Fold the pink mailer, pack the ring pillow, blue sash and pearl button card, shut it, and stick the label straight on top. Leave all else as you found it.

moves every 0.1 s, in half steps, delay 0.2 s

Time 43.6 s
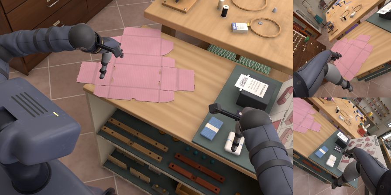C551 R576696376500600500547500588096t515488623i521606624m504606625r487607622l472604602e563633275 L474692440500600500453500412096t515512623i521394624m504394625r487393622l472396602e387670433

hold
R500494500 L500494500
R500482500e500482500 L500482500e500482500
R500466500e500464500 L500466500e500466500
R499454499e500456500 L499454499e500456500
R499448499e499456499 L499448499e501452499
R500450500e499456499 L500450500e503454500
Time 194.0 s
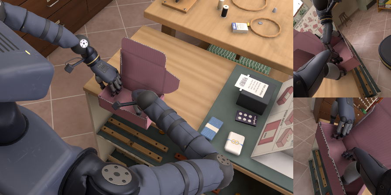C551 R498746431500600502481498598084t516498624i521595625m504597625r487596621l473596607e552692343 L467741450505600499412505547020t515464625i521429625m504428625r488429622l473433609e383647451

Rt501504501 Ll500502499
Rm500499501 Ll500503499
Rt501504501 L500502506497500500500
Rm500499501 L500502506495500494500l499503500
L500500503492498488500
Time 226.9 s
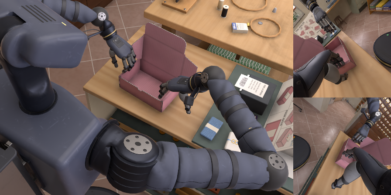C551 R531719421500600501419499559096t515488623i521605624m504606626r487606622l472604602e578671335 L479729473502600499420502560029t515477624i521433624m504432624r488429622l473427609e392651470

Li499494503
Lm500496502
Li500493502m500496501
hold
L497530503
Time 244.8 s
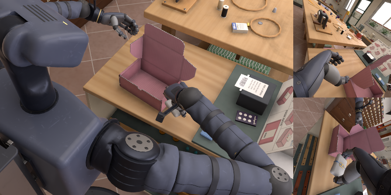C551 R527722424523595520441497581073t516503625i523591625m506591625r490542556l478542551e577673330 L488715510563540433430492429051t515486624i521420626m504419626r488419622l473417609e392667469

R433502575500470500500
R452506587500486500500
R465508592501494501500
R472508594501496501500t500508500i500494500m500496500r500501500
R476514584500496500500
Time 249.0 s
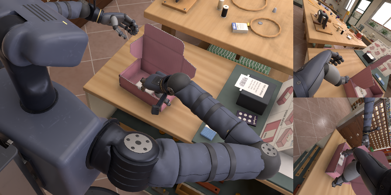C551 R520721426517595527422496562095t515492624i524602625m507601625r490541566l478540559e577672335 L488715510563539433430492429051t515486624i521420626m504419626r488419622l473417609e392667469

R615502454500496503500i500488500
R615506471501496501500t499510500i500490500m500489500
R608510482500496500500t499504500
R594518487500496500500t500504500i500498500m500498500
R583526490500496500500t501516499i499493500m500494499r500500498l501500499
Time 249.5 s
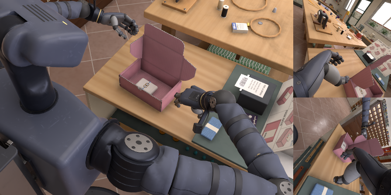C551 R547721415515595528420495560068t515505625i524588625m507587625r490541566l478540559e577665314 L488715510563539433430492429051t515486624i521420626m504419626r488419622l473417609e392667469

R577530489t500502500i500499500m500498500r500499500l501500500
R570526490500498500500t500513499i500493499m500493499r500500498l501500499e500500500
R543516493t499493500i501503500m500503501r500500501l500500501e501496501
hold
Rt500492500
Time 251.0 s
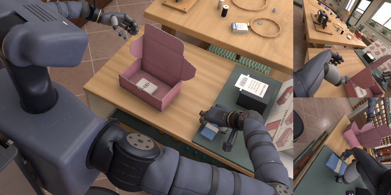C551 R569742411515595528419495559062t515508624i524586626m507585626r490540566l479539559e576669313 L488715510563539433430492429051t515486624i521420626m504419626r488419622l473417609e392667469

hold
Rt500510500i500492500m500491500
Rt500514500i500488500m500488500
Ri500488500m500488500
Rt500506500i500489500m500494500
Rt501503500i499499500m500499499r500500499
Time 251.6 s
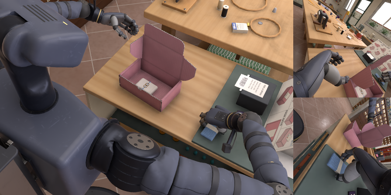C551 R569743411515595528419496559047t515516624i524578626m507577626r490540566l479539559e576670313 L488715510563539433430492429051t515486624i521420626m504419626r488419622l473417609e392667469

Rt501508499i499498499m500497498r500500497l500500498
R500490500t501509499l501500497
R500472500t501511498i499495499m499495499r500500497
R501450501r500500497l501501498
R500438500r500500497l501500498
R500448500
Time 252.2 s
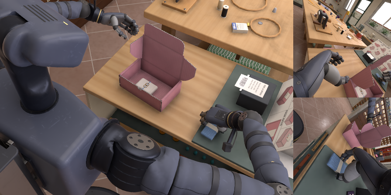C551 R569740411515595528419495559045t515517625i524577625m507577625r490540563l479540557e576669312 L488715510563539433430492429051t515486624i521420626m504419626r488419622l473417609e392667469

Rt500509499r500500497l500500498
R500494500
R500500500r500501497l500500498
Rl500501498
R474490507
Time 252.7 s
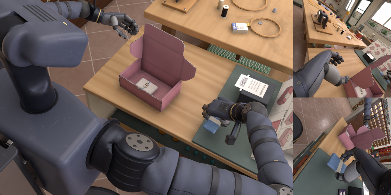C551 R569731411515595528419496559045t515517624i523576625m506576625r490540559l479540554e576666310 L488715510563539433430492429051t515486624i521420626m504419626r488419622l473417609e392667469

R425474522500502500500t500509499r500501498l500501498
R390466530e506496524
R380468534500504500500e508496539
R379474537t500509499r499501499l500501500
R378482538
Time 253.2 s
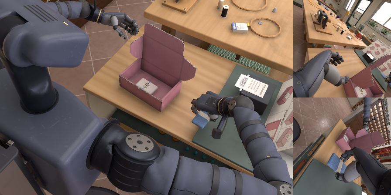C551 R552725416515595527420496560045t515517624i523576625m506576625r490542556l478541551e577665316 L488715510563540433430492429051t515486624i521420626m504419626r488419622l473417609e392667469

R382490540501502501500
R386494544
R400498554
R423502567500502500500
R447504581
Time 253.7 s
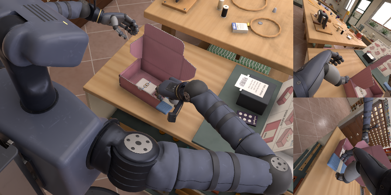C551 R523722426516595528421495561045t514517624i523576625m506576625r490542556l478542551e578671333 L488715510563540433430492429051t515486624i521420626m504419626r488419622l473417609e392667469

R463506590e470512595
R473508595
R476510592501500501500
R481522577
R490540555
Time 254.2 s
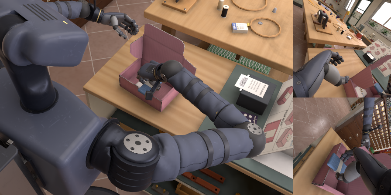C551 R509724449516595527421496562045t514517624i523576625m506576625r490542556l478542551e570676360 L488715510563540433430492429051t515486624i521420626m504419626r488419622l473417609e392667469

R500554533
R506560519
R505556509
R503542503
R500526500t500505500i500498500m500498500
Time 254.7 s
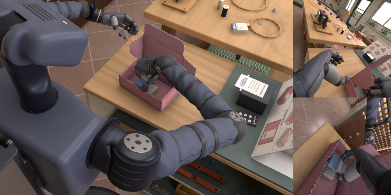C551 R506735463515595527421495562045t514517624i523576625m506576625r490542556l478542551e563682371 L488715510563540433430492429051t515486624i521420626m504419626r488419622l473417609e392667469

R500512500t500501500i500499500m500499500
Rt500499500i500502500m500502500
Rt501497500i500503500m500503500
Rt501496500i500504500m500504500
Rt501494500i500505500m500506500r500499502l500499501
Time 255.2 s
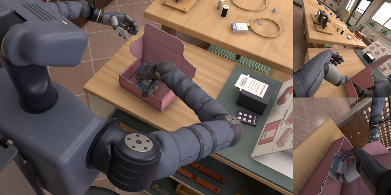C551 R507741463515595527421495562047t514515624i523578626m506577626r490542556l478542551e562686371 L487715510563539433430492429051t515486624i521420626m504419626r488419622l473417609e393667469

Rt501494500m500504500r501497503l501498505
Rt501495500r500498506l500499503
Rt501496500r500499504l501498505
Rt502497500r500500503l501499504
Rr500500502
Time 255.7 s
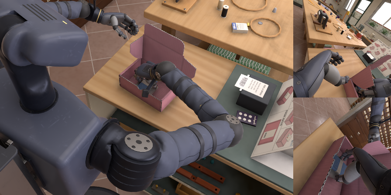C551 R507741463515595527421495562058t514510624i523583626m506583626r490540560l478541555e562686371 L488715510563539433430492429051t515486624i521420626m504419626r488419622l473417609e393667469

Rt501501500r500500502l500500502
Rt499502500r500500502l500500502
Rt499503500r500500502
Rr500500502
R497480497
R493444493e513470502
R491424478
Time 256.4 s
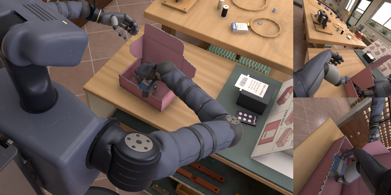C551 R507741463515595527421495562059t515509624i523583626m506583626r490540565l478539560e562685370 L488715510563539433430492429051t515486624i521420626m504419626r488419622l473417609e393667469

R491430454
R492446429
R493462409
R507474401
R531482404
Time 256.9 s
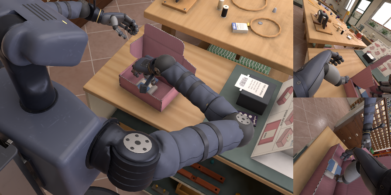C551 R504724451515595528421495562058t515510624i523583626m506583626r490540565l478539560e569678362 L487715510563539433430492429051t515486624i521420626m504419626r488419622l473417609e393667469

R559490411
R583498416
R597502422499502501500t500497500i500503500m500504500
R602502431499506501500
R604500448496520504500t500497500i500503500
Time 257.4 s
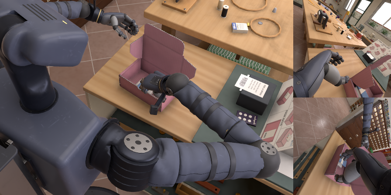C551 R515721429516595528421495562058t515510624i523583626m506583626r490540565l478539560e577673339 L488715510563539433430492429051t515486624i521420626m504419626r488419622l473417609e393667469

R608500467494542511500
R610502481492558515500
R610502486491564517500
R609500489492564515500
R611502491492564515500e497480476
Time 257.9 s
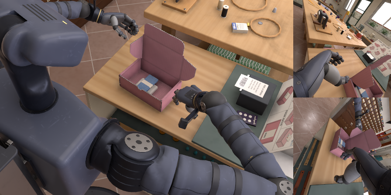C551 R544721415515597520443492581064t515507624i524587626m506587626r490540565l478539560e577665313 L488715510563539433430492429051t515486624i521420626m504419626r488419622l473417609e393667469

R611502491492564515500
R612500489491564514500
R608504491491562514500
R601506495494560514500
R584514499495546510500
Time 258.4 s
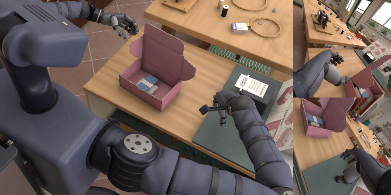C551 R574722412507600505501495600064t515507624i524587626m506587626r490540565l478539560e576661307 L488715510563539433430492429051t515486624i521420626m504419626r488419622l473417609e392667469

R563524507496522504500
R545532513
R536536516
R526530514
R511514506501500499500
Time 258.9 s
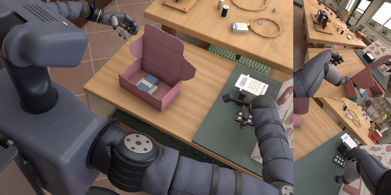C551 R595727412499600500533501594064t515507624i524587626m506587626r490540565l478539560e577664311 L488715510563540433430492429051t515486624i521420626m504419626r488419622l473417609e392667469

hold
hold
hold
R501532501500502500500
R504558502500506500500
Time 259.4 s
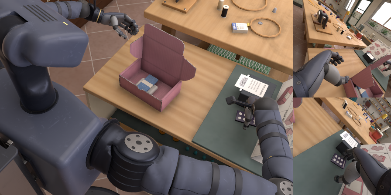C551 R598730414500600500533500594064t515507624i524587626m506587626r490540565l478539560e577665314 L488715510563539433430492429051t515486624i521420626m504419626r488419622l473417609e392667469

R503554500
R501532501
R500520500
R497516497
R489510494
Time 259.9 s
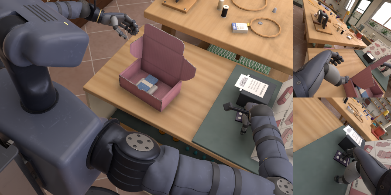C551 R599741414500600500536500593064t515507624i524587626m506587626r490540565l478539560e577669316 L488715510563540433430492429051t515486624i521420626m504419626r488419622l473417609e392667469

R479508489
R474508486m501499500
R472508482
R472508482m501498500
R472508485m501497501
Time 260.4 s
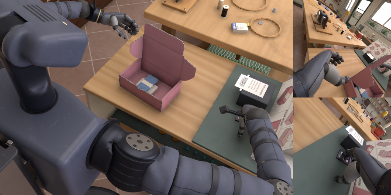C551 R595742413501600501536499593066t515507624i523587626m505589625r490540565l478539560e577669314 L488715510563539433430492429051t515486624i521420626m504419626r488419622l473417609e392667469

R472508485
R474504486
R486486494i501497500m500501500
R501462507i500499500
R509464522500500500500
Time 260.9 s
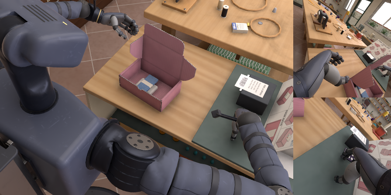C551 R588743409500600501536499593065t515507624i523587625m507586626r490540565l478539560e576668310 L488715510563539433430492429051t515486624i521420626m504419626r488419622l473417609e392667469

R517480533501500499500
R521488538e507500534
R520490536e506502533
R512492522503500500500e503502521
R503498506e500502503
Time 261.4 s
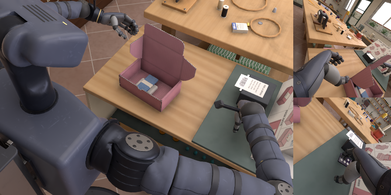C551 R591736415501600501536499593065t515507624i523586625m507587626r490540565l478539560e577667314 L488715510563540433430492429051t515486624i521420626m504419626r488419622l473417609e392667469

hold
hold
R519516488497500500500
R536528478
R531530480497500500500
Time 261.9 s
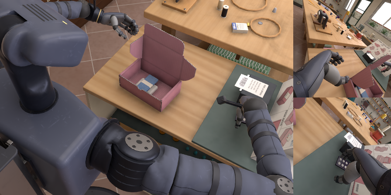C551 R593735418501600502535498593065t515507624i523586625m507587626r490540565l478539560e577668316 L488715510563539433430492429051t515486624i521420626m504419626r488419622l473417609e393667469

R515526489
R503522497
R500520500
hold
Ri500501500
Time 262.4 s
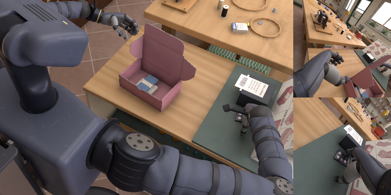C551 R599742414501600500536500593065t515507624i523586625m507587625r490540565l478539560e577669316 L488715510563540433430492429051t515486624i521420626m504419626r488419622l473417609e393667469

R500514497
hold
Rm500502501
Ri501502500
R499512499t500496500i501506500m499506501
R499500499t500488500i501516499m499516500
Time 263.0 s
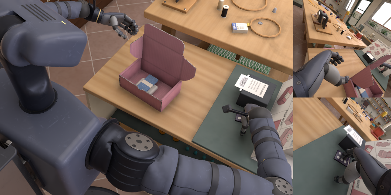C551 R599742414501600502536498593064t515507624i523586625m506586625r490540565l478539560e577669316 L487715510563539433430492429051t515486624i521420626m504419626r488419622l473417609e393667469

R500488500t500481499i500524497m499527499
R503488503i500516498m500527498
R501492504i499505499m500509499
R500498506m501497501
R503498506m501493501
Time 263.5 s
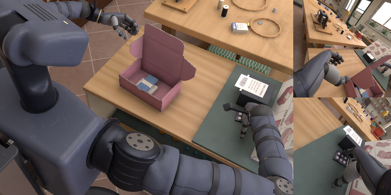C551 R599740414501600500536500593096t515489623i524609623m506613624r490540565l478539560e577669316 L488715510563539433430492429051t515486624i521420626m504419626r488419622l473417609e392667469

R503500506501502501500i500499500
R503500506m500498500
R501502504
R501500504501500499500
R503500506
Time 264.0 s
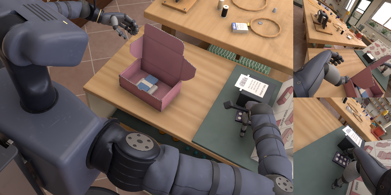C551 R599740416500600501536500593096t515487623i524606624m506607625r490540565l478539560e577669318 L488715510563539433430492429051t515486624i521420626m504419626r488419622l473417609e392667469

R503500506
R503500506
R501502504501502499500
R500506503
R500510500
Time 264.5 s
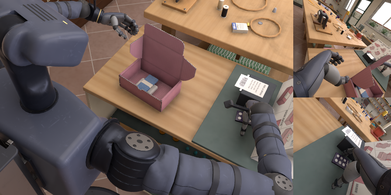C551 R600740418501600502537498593096t515487623i524606624m506607625r490540565l478539560e577670319 L488715510563539433430492429051t515486624i521420626m504419626r488419622l473417609e392667469

R501512499
R500514500
hold
hold
hold
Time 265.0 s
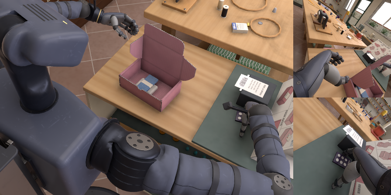C551 R600743418501600502537498593096t515487623i524606624m506607625r490540565l478539560e577671319 L488715510563539433430492429051t515486624i521420626m504419626r488419622l473417609e393667469

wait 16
Rt500512501i500487501m500492500
Rt500517501i500483501m500487500
Rt500515501i500484501m500487500
Rt500512500i500493500m500488500
Rt500506500i500494500m500489500
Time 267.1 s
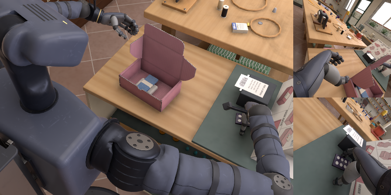C551 R600743418501600502537498593079t515500624i523592625m506597625r490540565l478539560e577671319 L488715510563539433430492429051t515486624i521420626m504419626r488419622l473417609e393667469

Rt500505500i500496500m500495500
Rt500501500i500499500m500499500
Rt500506500i500497500m500498500l500500499
Rt500501500i500499500l501500500
hold
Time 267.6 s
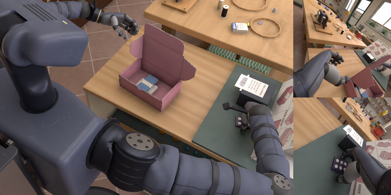C551 R600743418501600502537498593061t515509624i523585625m506587625r490540565l478539560e577671319 L488715510563539433430492429051t515486624i521420626m504419626r488419622l473417609e393667469

Rt500498500
hold
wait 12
R506502500500492500500
R511502501500486500500t500504500i500495500m500496500
R508502500500490500500t500512500i500488500m500488500
